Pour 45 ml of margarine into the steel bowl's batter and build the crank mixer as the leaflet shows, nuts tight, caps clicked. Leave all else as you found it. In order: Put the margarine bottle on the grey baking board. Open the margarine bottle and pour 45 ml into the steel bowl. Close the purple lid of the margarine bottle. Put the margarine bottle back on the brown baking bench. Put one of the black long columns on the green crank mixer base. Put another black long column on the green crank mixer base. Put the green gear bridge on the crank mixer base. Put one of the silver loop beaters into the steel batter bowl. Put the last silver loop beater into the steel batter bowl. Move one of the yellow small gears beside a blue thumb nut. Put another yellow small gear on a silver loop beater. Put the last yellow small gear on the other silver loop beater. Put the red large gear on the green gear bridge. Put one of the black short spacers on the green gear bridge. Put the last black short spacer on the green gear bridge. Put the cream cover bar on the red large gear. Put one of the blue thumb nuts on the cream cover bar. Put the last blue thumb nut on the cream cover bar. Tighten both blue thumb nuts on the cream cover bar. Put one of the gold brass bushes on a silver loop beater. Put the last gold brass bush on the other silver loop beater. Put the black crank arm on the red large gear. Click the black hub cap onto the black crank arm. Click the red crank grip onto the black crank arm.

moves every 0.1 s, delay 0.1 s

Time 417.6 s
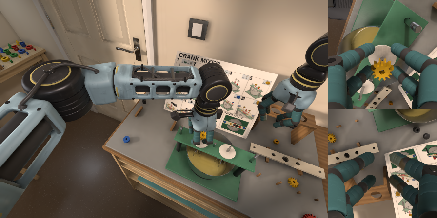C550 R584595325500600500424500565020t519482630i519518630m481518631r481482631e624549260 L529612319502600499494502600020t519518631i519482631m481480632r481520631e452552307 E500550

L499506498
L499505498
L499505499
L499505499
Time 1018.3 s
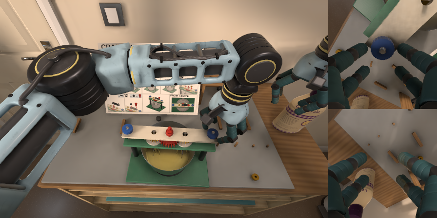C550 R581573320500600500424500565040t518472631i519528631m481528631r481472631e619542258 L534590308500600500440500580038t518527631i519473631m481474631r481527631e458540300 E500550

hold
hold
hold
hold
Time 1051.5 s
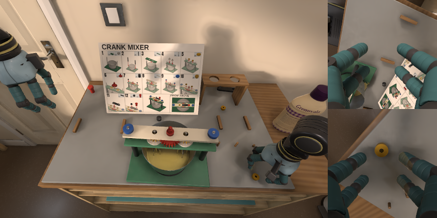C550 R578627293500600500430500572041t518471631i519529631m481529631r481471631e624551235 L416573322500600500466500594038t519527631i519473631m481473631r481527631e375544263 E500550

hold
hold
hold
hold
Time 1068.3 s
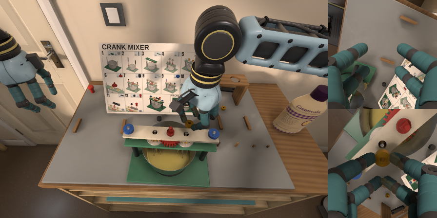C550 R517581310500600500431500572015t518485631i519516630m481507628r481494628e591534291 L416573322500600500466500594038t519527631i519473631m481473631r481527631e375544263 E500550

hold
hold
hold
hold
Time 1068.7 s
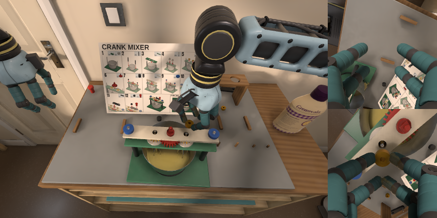C550 R517581310500600500431500572015t518485631i519516630m481507628r481494628e591534291 L416573322500600500466500594038t519527631i519473631m481473631r481527631e375544263 E500550

hold
hold
hold
hold
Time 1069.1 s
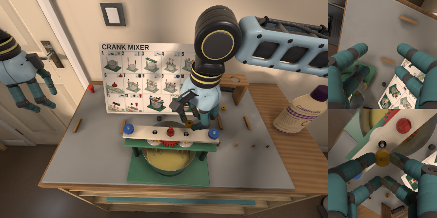C550 R517581310500600500431500572015t518485631i519516630m481507628r481494628e591534291 L416573322500600500466500594038t519527631i519473631m481473631r481527631e375544263 E500550

hold
R501501499
R500503498
R500505498501500499500
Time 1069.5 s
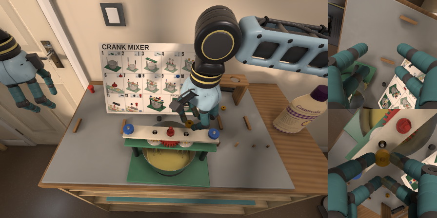C550 R517581310500600500431500572015t518485631i519516630m481507628r481494628e591534291 L416573322500600500466500594038t519527631i519473631m481473631r481527631e375544263 E500550

R499505497
R499506497
R499506497
R500506498501500499500
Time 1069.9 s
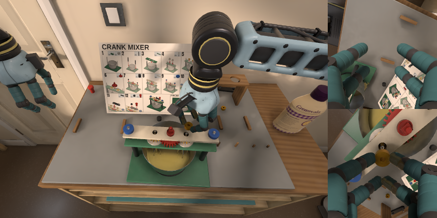C550 R516583310501600501431500572015t518485631i519516630m481507628r481494628e590535292 L416573322500600500466500594038t519527631i519473631m481473631r481527631e375544263 E500550

R500505498
R500505498
R500506498
R500506498
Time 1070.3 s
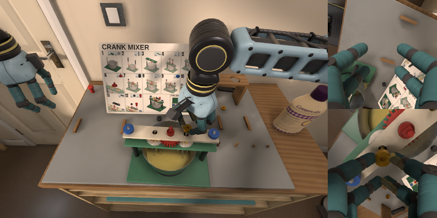C550 R516585309502600501431500572015t518485631i519516630m481507628r481494628e590535292 L416573322500600500466500594038t519527631i519473631m481473631r481527631e375544263 E500550

R501506498
R501506499
R501506499
R501506499
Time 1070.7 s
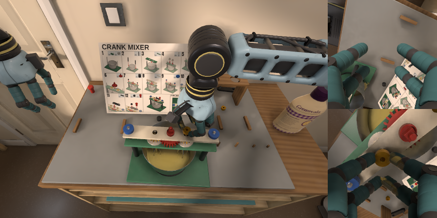C550 R516588309502600501431500573015t518485631i519516630m481507628r481494628e590536293 L416573322500600500466500594038t519527631i519473631m481473631r481527631e375544263 E500550

R501506499
R501506499
R501506499
R501505499
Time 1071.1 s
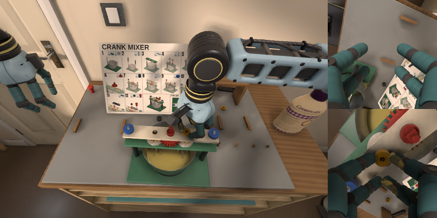C550 R516590309502600501431500572015t518485631i519516630m481507628r481494628e590538293 L416573322500600500466500594038t519527631i519473631m481473631r481527631e375544263 E500550

hold
R501499499
hold
hold
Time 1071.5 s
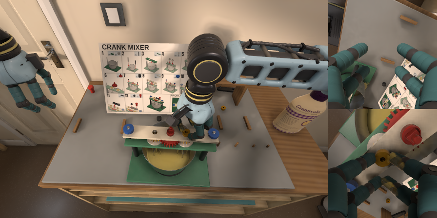C550 R516590310502600501431500572015t518485631i519516630m481507628r481494628e590538293 L416573322500600500466500594038t519527631i519473631m481473631r481527631e375544263 E500550

hold
hold
hold
hold
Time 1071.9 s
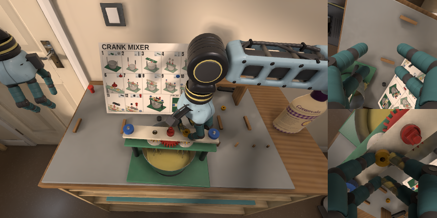C550 R516590309502600501431500572015t518485631i519516630m481507628r481494628e590538293 L416573322500600500466500594038t519527631i519473631m481473631r481527631e375544263 E500550

hold
hold
hold
hold
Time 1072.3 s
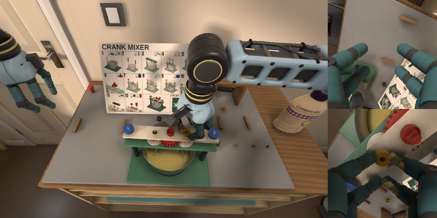C550 R516590309502600501431500572015t518485631i519516630m481507628r481494628e590538293 L416573322500600500466500594038t519527631i519473631m481473631r481527631e375544263 E500550

hold
hold
hold
hold
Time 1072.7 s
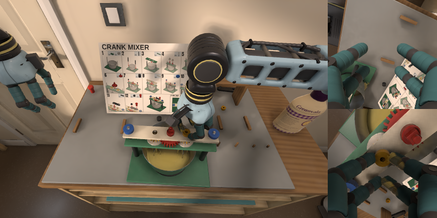C550 R516590309502600501431500572015t518485631i519516630m481507628r481494628e590538293 L416573322500600500466500594038t519527631i519473631m481473631r481527631e375544263 E500550

hold
hold
hold
hold
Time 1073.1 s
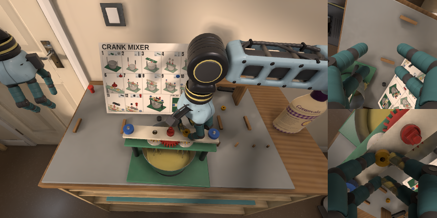C550 R516590309502600501431500572015t518485631i519516630m481507628r481494628e590538293 L416573322500600500466500594038t519527631i519473631m481473631r481527631e375544263 E500550

hold
hold
hold
hold
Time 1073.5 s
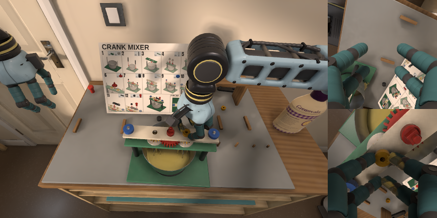C550 R516590309502600501431500572015t518485631i519516630m481507628r481494628e590538293 L416573322500600500466500594038t519527631i519473631m481473631r481527631e375544263 E500550

hold
hold
hold
hold
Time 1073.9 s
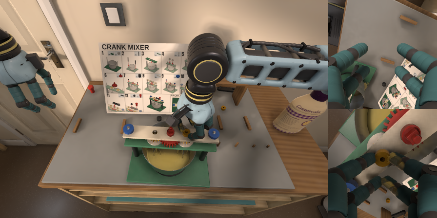C550 R516590309502600501431500572015t518485631i519516630m481507628r481494628e590538293 L416573322500600500466500594038t519527631i519473631m481473631r481527631e375544263 E500550

hold
hold
hold
hold
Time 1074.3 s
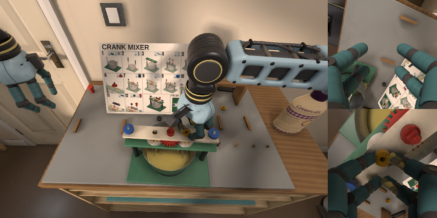C550 R516590309502600501431500572015t518485631i519516630m481507628r481494628e590538293 L416573322500600500466500594038t519527631i519473631m481473631r481527631e375544263 E500550

hold
hold
hold
hold
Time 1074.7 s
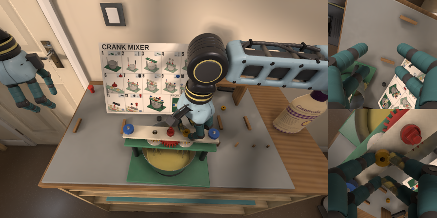C550 R516590309502600501431500572015t518485631i519516630m481507628r481494628e590538293 L416573322500600500466500594038t519527631i519473631m481473631r481527631e375544263 E500550

hold
hold
hold
hold
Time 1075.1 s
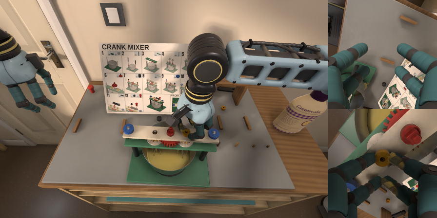C550 R516590309502600501431500572015t518485631i519516630m481507628r481494628e590538293 L416573322500600500466500594038t519527631i519473631m481473631r481527631e375544263 E500550

hold
hold
hold
hold
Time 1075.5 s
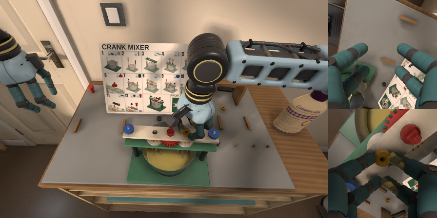C550 R516590309502600501431500572015t518485631i519516630m481507628r481494628e590538293 L416573322500600500466500594038t519527631i519473631m481473631r481527631e375544263 E500550

hold
hold
hold
hold
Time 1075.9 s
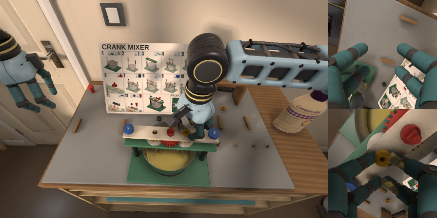C550 R516590309502600501431500572015t518485631i519516630m481507628r481494628e590538293 L416573322500600500466500594038t519527631i519473631m481473631r481527631e375544263 E500550

hold
hold
hold
hold
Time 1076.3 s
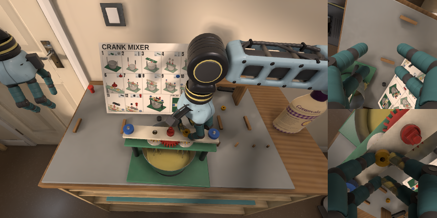C550 R516590309502600501431500572015t518485631i519516630m481507628r481494628e590538293 L416573322500600500466500594038t519527631i519473631m481473631r481527631e375544263 E500550

hold
hold
hold
hold
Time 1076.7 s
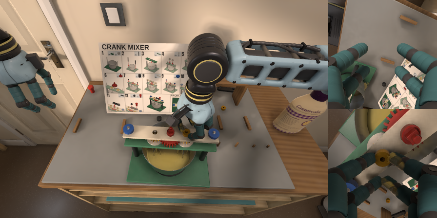C550 R516590309502600501431500572015t518485631i519516630m481507628r481494628e590538293 L416573322500600500466500594038t519527631i519473631m481473631r481527631e375544263 E500550

hold
hold
hold
hold
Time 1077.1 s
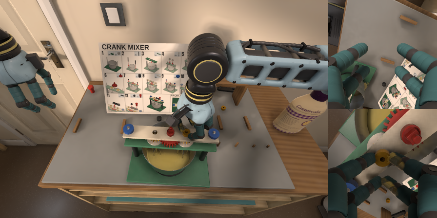C550 R516590309502600501431500572015t518485631i519516630m481507628r481494628e590538293 L416573322500600500466500594038t519527631i519473631m481473631r481527631e375544263 E500550

hold
hold
hold
hold
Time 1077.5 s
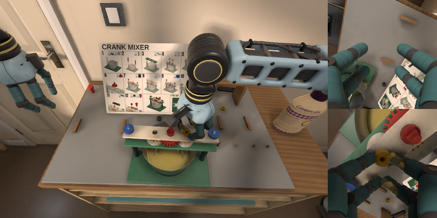C550 R516590309502600501431500572015t518485631i519516630m481507628r481494628e590538293 L416573322500600500466500594038t519527631i519473631m481473631r481527631e375544263 E500550

hold
hold
hold
hold
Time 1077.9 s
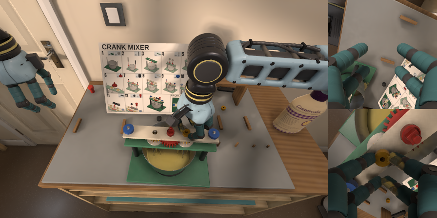C550 R516590309502600501431500572015t518485631i519516630m481507628r481494628e590538293 L416573322500600500466500594038t519527631i519473631m481473631r481527631e375544263 E500550

hold
Ri499485494
hold
hold
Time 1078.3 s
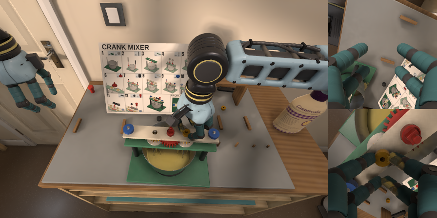C550 R516590309502600501431500572015t518485631i519516630m481507628r481494628e590538293 L416573322500600500466500594038t519527631i519473631m481473631r481527631e375544263 E500550

hold
hold
hold
hold
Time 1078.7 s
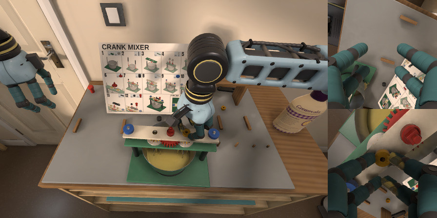C550 R516590309502600501431500572015t518485631i519516630m481507628r481494628e590538293 L416573322500600500466500594038t519527631i519473631m481473631r481527631e375544263 E500550

hold
hold
hold
hold
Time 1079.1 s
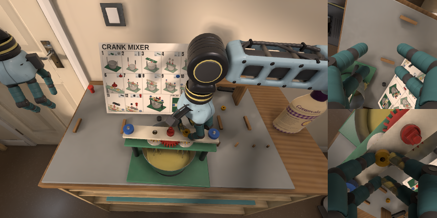C550 R516590309502600501431500572015t518485631i519516630m481507628r481494628e590538293 L416573322500600500466500594038t519527631i519473631m481473631r481527631e375544263 E500550

hold
hold
hold
hold
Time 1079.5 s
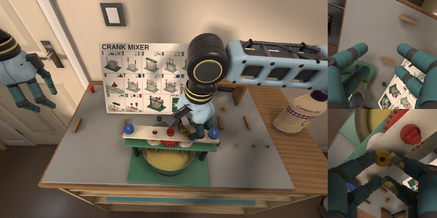C550 R516590309502600501431500572015t518485631i519516630m481507628r481494628e590538293 L416573322500600500466500594038t519527631i519473631m481473631r481527631e375544263 E500550

hold
R500500499t500508497i500487495m500496498r500504498
Rt500503499i500495498m500498499r500502499
Rt500499500i500501500m500501500r500499500
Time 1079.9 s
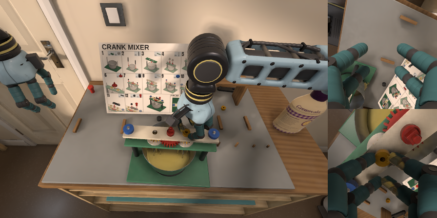C550 R516590309502600501431500572016t518485631i519516630m481507628r481494628e590538293 L416573322500600500466500594038t519527631i519473631m481473631r481527631e375544263 E500550

Rt500497500i500503500m500503500r500497500
Rt500495500i500504500m500505500r500495500
Rt500486500i500514500m500516502r500483502
Rt500485500i500510500m500517503r500482503
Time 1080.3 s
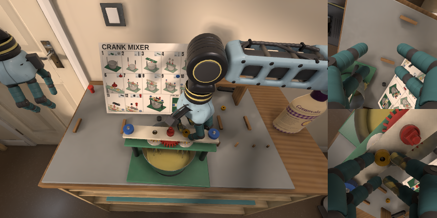C550 R516590309502600501431500572028t518478631i519522631m481513628r481487628e590538293 L416573322500600500466500594038t519527631i519473631m481473631r481527631e375544263 E500550

Rt500487499m500515502r500485502
Rt500497500i500502500m500509501r500491501
Rt500502501m500505501r500495501
Rt500504501
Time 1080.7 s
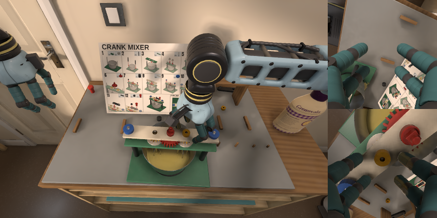C550 R516590309502600501431500572045t518467631i519529631m481527630r481473630e590538293 L416573322500600500466500594038t519527631i519473631m481473631r481527631e375544263 E500550

hold
R502499499m500501500
R504490502501499499500
R508480507501498499500
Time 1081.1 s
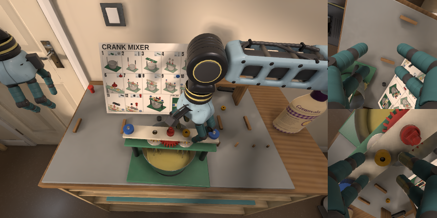C550 R516589310502600502431500572042t518471631i519529631m481529631r481471631e590537293 L416573322500600500466500594038t519527631i519473631m481473631r481527631e375544263 E500550

R519478519503496497500
R531485531505493496500
R540492540507490494500
R544496544508488493500
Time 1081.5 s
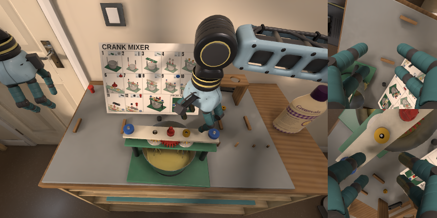C550 R523584318505600506427500568042t518471631i519529631m481529631r481471631e594536290 L416573322501600500466500594038t519527631i519473631m481473631r481527631e375544263 E500550

R545498545510486492500
R544499544512484492500e515499488
R544501544513483492500
R544503543513484492500
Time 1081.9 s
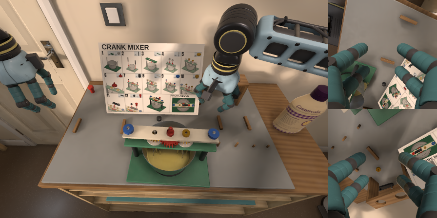C550 R539583334511598519416500554042t518471631i519529631m481529631r481471631e600536285 L416573322500600500466500594038t519527631i519473631m481473631r481527631e375544262 E500550

R541515540512486493500
R536528536510488495500
R531541531508490496500
R527549527507492497500
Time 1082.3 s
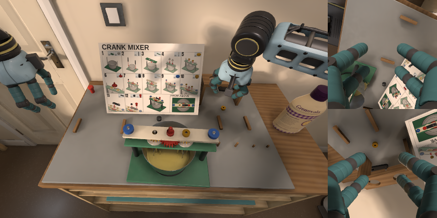C550 R554591350514593534407500538042t518471631i519529631m481529631r481471631e605541282 L416573322500600500466500594038t519527631i519473631m481473631r481527631e375544263 E500550

R525553524506494498500
R524554523506494498500e504518497
R522554523505495499500
R520553523505495499500
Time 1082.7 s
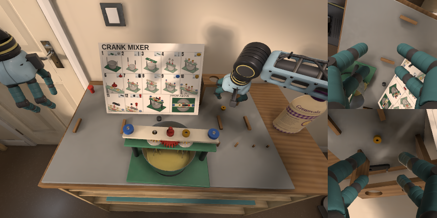C550 R562608358514591540405500532042t518471631i519529631m481529631r481471631e606548281 L416573322500600500466500594038t519527631i519473631m481473631r481527631e375545263 E500550

R515547521
R509539516
R504525510
hold
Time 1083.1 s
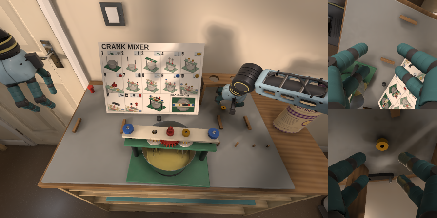C550 R567624366513589543404500528042t518471631i519529631m481529631r481471631e604553283 L416573322500600500466500594038t519527631i519473631m481473631r481527631e375544263 E500550

hold
hold
hold
hold
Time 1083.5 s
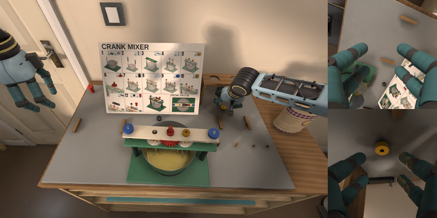C550 R567625367513589544404500528042t518471631i519529631m481529631r481471631e603554283 L416573322500600500466500594038t519527631i519473631m481473631r481527631e375544263 E500550

hold
hold
hold
hold
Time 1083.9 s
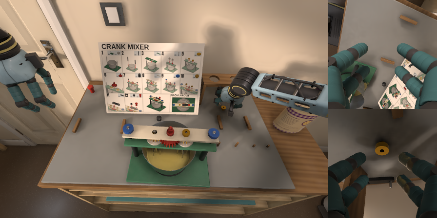C550 R567625367513589544404500528042t518471631i519529631m481529631r481471631e603554283 L416573322500600500466500594038t519527631i519473631m481473631r481527631e375544263 E500550

hold
hold
hold
hold
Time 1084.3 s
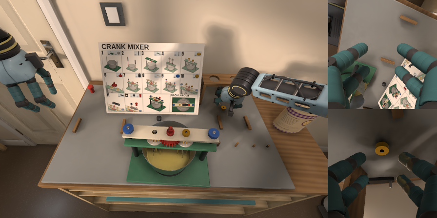C550 R567625367513589544404500528042t518471631i519529631m481529631r481471631e603554283 L416573322500600500466500594038t519527631i519473631m481473631r481527631e375544263 E500550

hold
hold
hold
hold
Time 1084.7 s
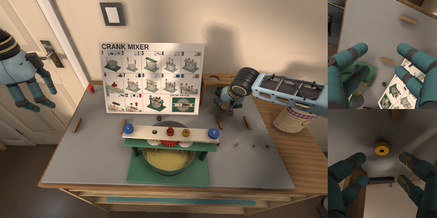C550 R567625367513589544404500528042t518471631i519529631m481529631r481471631e603554283 L416573322500600500466500594038t519527631i519473631m481473631r481527631e375544263 E500550

hold
hold
hold
hold
